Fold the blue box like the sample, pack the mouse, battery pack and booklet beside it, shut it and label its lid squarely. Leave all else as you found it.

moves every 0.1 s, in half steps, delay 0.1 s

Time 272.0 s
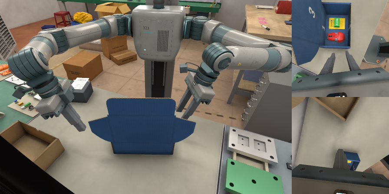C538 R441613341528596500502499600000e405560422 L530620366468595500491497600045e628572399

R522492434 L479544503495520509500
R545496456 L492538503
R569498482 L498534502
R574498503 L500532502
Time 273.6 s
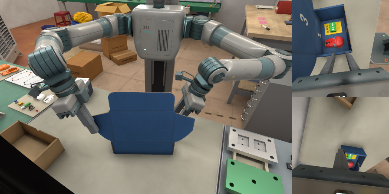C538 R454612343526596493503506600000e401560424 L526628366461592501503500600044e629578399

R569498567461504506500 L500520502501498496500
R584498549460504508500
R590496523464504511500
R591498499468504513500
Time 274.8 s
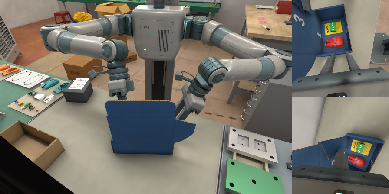C538 R481612344512588453505546588000e404558423 L526628366461592501503500600044e629578399

hold
hold
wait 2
R493500521
R483500558
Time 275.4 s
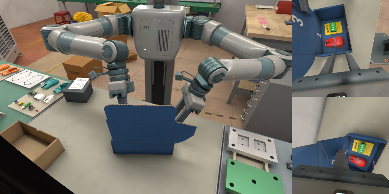C538 R482612343512587453505547588000e404558423 L526628366461592501503500600044e629578399

R472502583507498497500
R463504586520496491500
R461508573533494485500
R460512565541492480500
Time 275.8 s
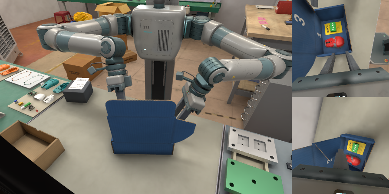C538 R478612353514588455505545589000e397558427 L526628366461592501503500600044e629578399

R459516557544492478500
R456522550544492478500
R452528539544492478500
R451534533544492478500
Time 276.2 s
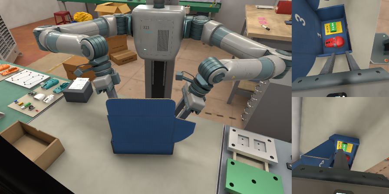C538 R472615363526594477505522597000e390561432 L526628366461592501503500600044e629578399

R458542524535492481540
R473546516522496489540
R489548508509498495540 L504500503
R497544504502500498513 L506462503
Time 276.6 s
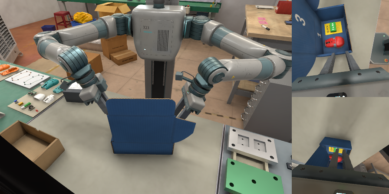C538 R464622367537593499502501600040e387570434 L526628366461592501503500600044e629578399

R500538500500500500500 L525438498501500494460
R500536502 L556428488499500492460
R499528504 L585446470499500490473
L595464447500498488500
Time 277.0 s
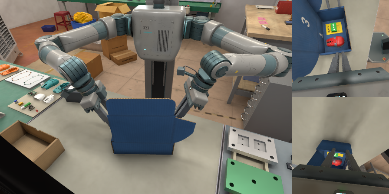C538 R464628367538593499502500600044e386572435 L529621365463593501503500600000e630574400

L586472424500498488500
L574474408500500488500
Re505510497 L557476401500500488500e470476482
Re505502497 L537482400e455476475
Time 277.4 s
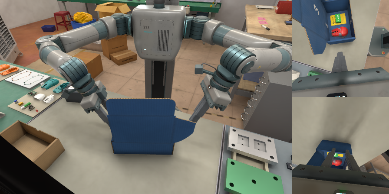C538 R464629367538592499502500600043e386573435 L544616354469595501502500600000e632571401

L517484399
L503488397
L489490407
L470494427
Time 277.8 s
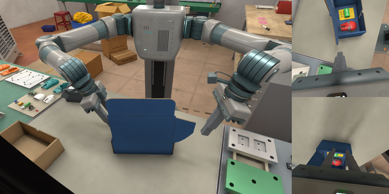C538 R464629367538592499502500600043e386572435 L549613336472596502502499600000e622567395

L446498456
L423498487
L424498505
L448498509
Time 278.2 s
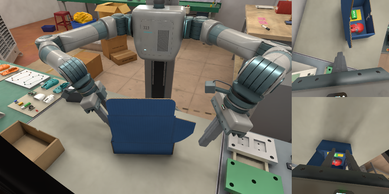C538 R464629367539592499502500600043e386572435 L540613328473596501502499600000e611566391

hold
hold
hold
hold
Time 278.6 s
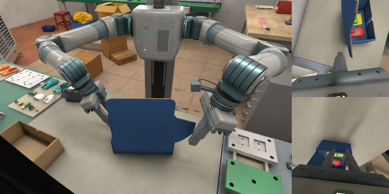C538 R464629367539592499502500600043e386572435 L536613329473596501502500600000e610566390

hold
L498498502
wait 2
L500498538496500501500e531498511
L501500575492500501500
L497500603486498500500
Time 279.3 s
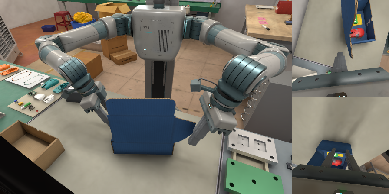C538 R464629367539592499502500600043e386572435 L535612332473596500502501600000e614566392

L486500607480498501500
L464500598470496498500
L442498582460496496500
L420498563459494492500
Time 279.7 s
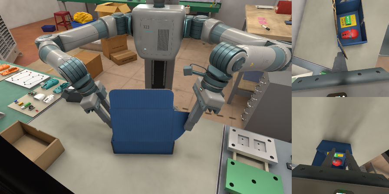C538 R464629367538592499502500600043e386572435 L534613346473596489500512599000e623567396

L411496540461494490500
L407498513466494487500e416478464
L411498489468494487500e405480462
L422498468473496488500
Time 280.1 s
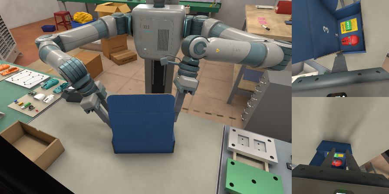C538 R464629367538592499502500600044e386572435 L521613354479592466498535594000e617565393

L434496456481498491500
L453498449
L467500449
L482500459498500500500
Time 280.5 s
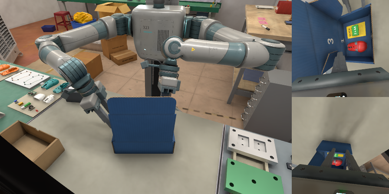C538 R464629367539592499502500600044e386572435 L509612347486588454499546589000e602563388

L492500473
L496498485
hold
hold
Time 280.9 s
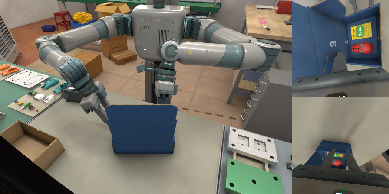C538 R464629367539592499502500600044e386572435 L507613343486588454499546589000e600563387

hold
hold
L501500506
L513500538
L520494574498500500500
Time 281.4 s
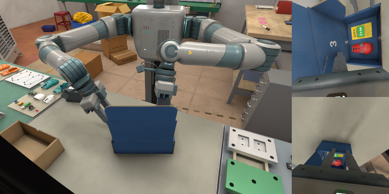C538 R464629367539592499503500600044e386572435 L507612344486587454499547588000e600563387

L512462587486498498500
L491426577474496496540
L472392551466496495540e452426497
L463378529463496493540
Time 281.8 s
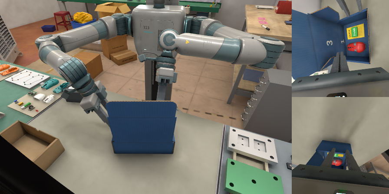C538 R464629367539592499503500600044e386572435 L508606355487583446498554584019e602560388

L462370511461494492536
L463370503461494492500
L470374484460494494500e442418510
L477378464460496494500e459406520
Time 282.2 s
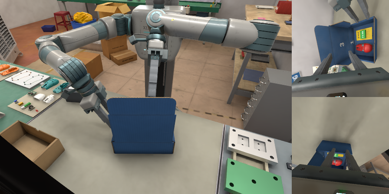C538 R464629367539592499503500600044e386572435 L501582357492568427499573568070e589543388

L487386439460496494500e472412524
L493394422461496492500e483434520
L497414409465496493500e488464512
L499434399468496495500e493486505
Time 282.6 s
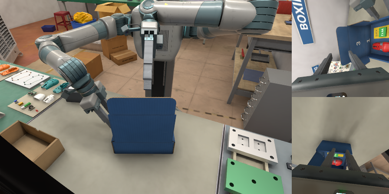C538 R464629367539592499503500600044e386572435 L500565345497551414500586551070e585531392

L499464395478498497500
L501490399
L500504427
hold
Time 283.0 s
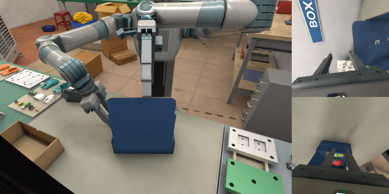C538 R464629367539592499503500600044e386572435 L499561331499543410501590543070e585531392

L500504488
hold
hold
L503512507
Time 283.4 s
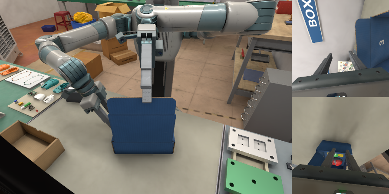C538 R464629367539592499503500600044e386572435 L499561327498542409501591542070e585533391

L504522511
L505526519
L502520525
L502516531
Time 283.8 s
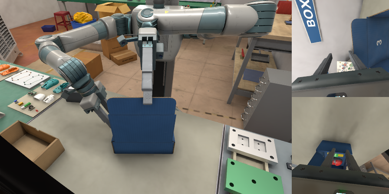C538 R464629367539592499503500600044e386572435 L500564329498542409501591542070e586534391

L501514535500498500500
L501516536
L500518538
L500524544
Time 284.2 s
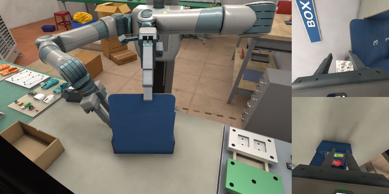C538 R464629367539592499503500600044e386572435 L500565335499541409500591541069e585534390

L501530551e492504497
L501540551e490506497
L499548546
L500556544504500499500
